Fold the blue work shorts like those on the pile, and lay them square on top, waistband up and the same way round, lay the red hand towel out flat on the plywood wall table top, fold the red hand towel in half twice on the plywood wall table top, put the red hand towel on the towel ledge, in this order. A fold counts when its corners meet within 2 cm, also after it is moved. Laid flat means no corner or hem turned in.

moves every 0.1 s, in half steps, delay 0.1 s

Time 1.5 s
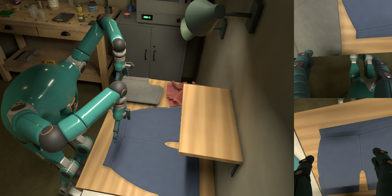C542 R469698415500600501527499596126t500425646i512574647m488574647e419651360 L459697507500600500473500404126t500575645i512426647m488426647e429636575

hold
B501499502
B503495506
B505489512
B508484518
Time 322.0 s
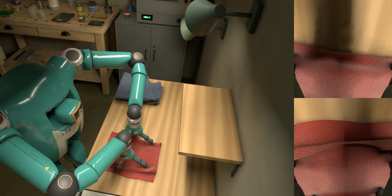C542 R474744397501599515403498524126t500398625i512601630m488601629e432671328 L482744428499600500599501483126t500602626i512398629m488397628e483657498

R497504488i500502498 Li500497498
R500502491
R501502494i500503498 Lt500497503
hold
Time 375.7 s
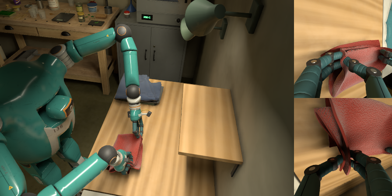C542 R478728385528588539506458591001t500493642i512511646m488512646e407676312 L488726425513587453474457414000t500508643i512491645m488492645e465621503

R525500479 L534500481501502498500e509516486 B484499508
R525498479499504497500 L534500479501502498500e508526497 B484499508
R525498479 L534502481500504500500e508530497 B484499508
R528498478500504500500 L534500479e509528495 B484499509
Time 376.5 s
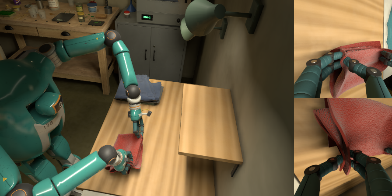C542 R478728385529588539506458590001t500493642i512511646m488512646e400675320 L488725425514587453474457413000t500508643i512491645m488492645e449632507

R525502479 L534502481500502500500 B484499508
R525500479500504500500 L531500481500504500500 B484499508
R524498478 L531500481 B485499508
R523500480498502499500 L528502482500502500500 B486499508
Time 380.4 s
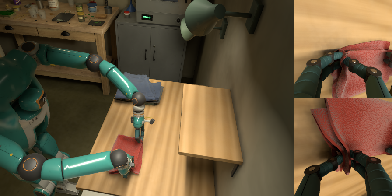C542 R479737386512591539515460590002t500493642i512512646m488512646e400673346 L488735424502594465479466408000t500508643i512491645m488492645e429655486

Rt500490504i500504501m500504501
Rt500490504i500504501m500504501
Rt500492501i500505500m500505500
Rt500497500i500503500m500503500
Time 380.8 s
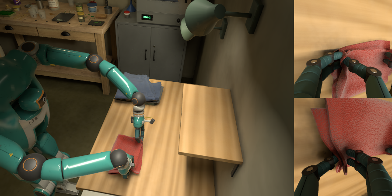C542 R479737386512591539515460590016t500483646i512516647m488515647e400673346 L488735424502594465479466408000t500508643i512491645m488492645e429655486

R500500500
hold
Rt500501500
hold
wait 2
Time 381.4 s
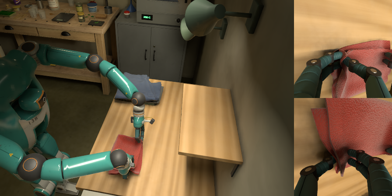C542 R479737386512591539515460590019t500481646i512518647m488518647e400673346 L488735424502594465479466408000t500508643i512491645m488492645e429655486

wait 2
R500500500487500509500t500498500i500502500m500502500
R501498498474500517500t500496500i500504500m500504500
R501494498472502513500
R499496497477502507500t500497500i500503500m500503500
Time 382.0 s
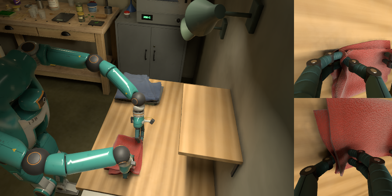C542 R479737385505596528517472594024t500479646i512520647m488520647e404668355 L489734424502594465479466408000t500508643i512491645m488492645e429655486

R500496496480500504500t500497500i500503500m500503500
R499496497480500504500t500497500i500503500m500503500
R498498499480500504500t500496500i500504500m500504500
R500496500482500505500
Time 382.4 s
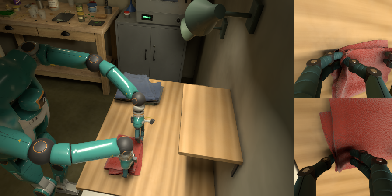C542 R479736384503599514519486597030t500476646i512523647m488523647e405666359 L488735424502594465479466408000t500508643i512491645m488492645e429655486

hold
R500498500496500500500
hold
hold
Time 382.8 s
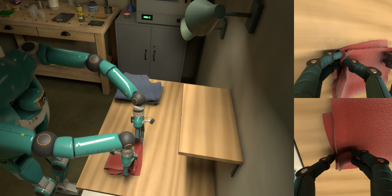C542 R479736384501600505519495598036t500473646i512526647m488526647e406665363 L488735424502594465479466408000t500508643i512491645m488492645e429655486

hold
hold
R500502500510500498500t500503499i500497499m500498499
R501504498517500497500t500507498i500494499m500495499
R499504497517500497500t500503500i500498500m500499500
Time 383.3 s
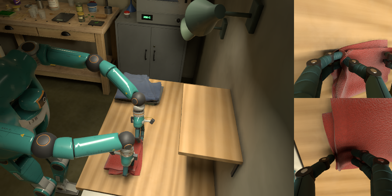C542 R479736384502600510519490598033t500474645i512525647m488525646e406666360 L488735425502594465479466408000t500508643i512491645m488492645e429655486

R500502500512500497500t500508498i500494499m500494499
R500502500510500498500t500501501i500498501m500498501
R500500500510500498500t500504499i500496499m500497499
R500500500510500498500t500512496i500490497m500490497
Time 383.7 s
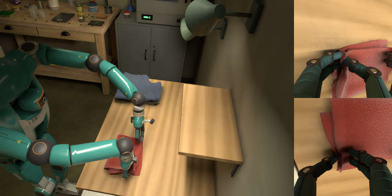C542 R479737384503598519518481596023t500480645i512520646m488521646e404668356 L488735424502594465479466408000t500508643i512491645m488492645e429655486

R500502500507500499500t500503500i500496500m500496500
R500502500507500499500i500498501
R500500500507500499500t500498503i500499502m500500502
R501500498508500497500t500499502i500501501m500500501
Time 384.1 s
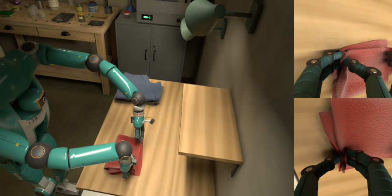C542 R479737384504597524518475595014t500485644i512515646m488516646e404669354 L488735424502594465479466408000t500508643i512491645m488492645e429655486

R499500497510500498500t500509497i500493498m500493498
R498500499509500500500t500503500i500497500m500497500
R500500500t500505498i500496499m500497499
R500500500503500499500t500509496i500492497m500493498
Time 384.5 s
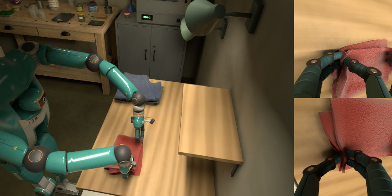C542 R478737384505595531518469593007t500488644i512512646m488513645e403670352 L488735424502594465479466408000t500508643i512491645m488492645e429655486

Rt500514494i500489495m500489496
Rt500511496i500491497m500492497
Rt500509497m500494498
Rt500507497i500493498m500495498
